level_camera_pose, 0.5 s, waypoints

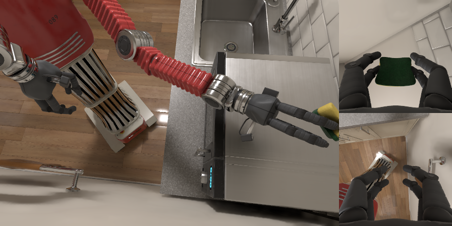R -314 496 218, 10 99 -2, -19 0 -98, 33, tips 18 -25 146, 18 24 147, -18 25 147, -18 -24 147. L 293 390 89, 77 -33 -55, 52 82 24, 64, tips 18 40 147, 18 -40 147, -18 -40 147, -18 40 147. Camera 867, -4 94 33, 100 4 0
R421624305510599498481500402033t500500500i500500500m500500500r500500500 L573597272577467445552582524064t500500500i500500500m500500500r500500500

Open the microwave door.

R444636300515599492455500411033 L576602274586490449499598480064m500508500r500492499
